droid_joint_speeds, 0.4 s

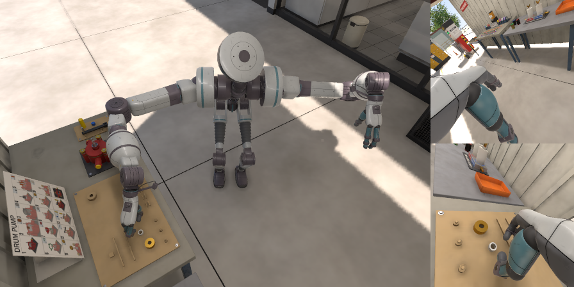R joints -48 112 86 92 66 -62 45, 856 -505 46, 3 0 -100, 97 -25 3, 19, tips 24 31 133, 25 86 136, 9 54 93. L joints 8 79 72 118 89 -97 18, 509 569 259, 0 0 -100, -100 0 0, 119, tips 21 14 152, 30 -130 154, 6 -130 154. Torso joints 269. Base. Camera 1401 -153 1230, -66 1 -75, 2 100 0

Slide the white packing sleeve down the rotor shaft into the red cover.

[0.05, 0.06, -0.12, -0.06, 0.04, 0.08, -0.02, 0.84, 0.000, 0.000, 0.000, 0.000, 0.000, 0.000, 0.000, 0.000, 0.000, -0.01, -0.01, -0.02, 0.01, -0.01, 0.02, 0.00, 0.00, 0.000, 0.000, 0.000, 0.000, 0.000, 0.000, 0.000, 0.000, 0.000, 0.010, 0.000, 0.000, 0.000]
